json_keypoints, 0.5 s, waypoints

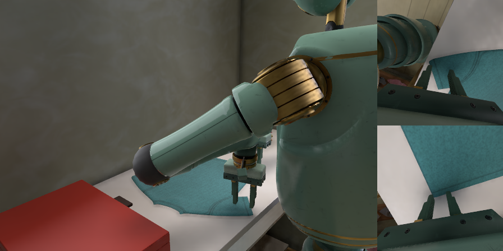R 369 -184 811, 0 0 -100, 100 5 0, 30. L 246 84 816, -1 0 -100, 97 25 -1, 40. Base. Camera -160 752 1312, 65 -70 -32, -74 -67 -3
{"right": {"points": [369.3, -183.8, 931.0, 344.4, -185.1, 811.0, 394.2, -182.5, 811.0]}, "left": {"points": [247.1, 83.7, 935.7, 275.4, 91.2, 815.5, 217.4, 76.3, 815.8]}, "base": [0.0, 0.0, 0.000]}

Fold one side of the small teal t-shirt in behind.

{"right": {"points": [369.6, -176.6, 926.8, 344.7, -180.5, 806.9, 394.0, -172.5, 806.8]}, "left": {"points": [240.9, 85.6, 928.2, 269.6, 90.2, 807.9, 210.5, 80.2, 808.4]}}
